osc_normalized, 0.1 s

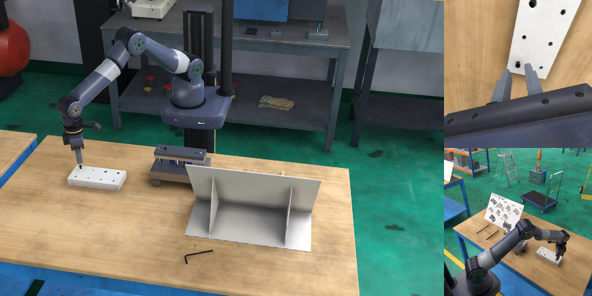R 582 -299 900, 0 0 -100, 86 51 0, 25. Base. Camera 1956 489 1969, -82 -14 -56, -18 98 2

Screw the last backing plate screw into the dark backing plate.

[0.000, -0.005, -0.048, 0.000, 0.000, 0.000, 0.55, 0.000, 0.000, 0.000]
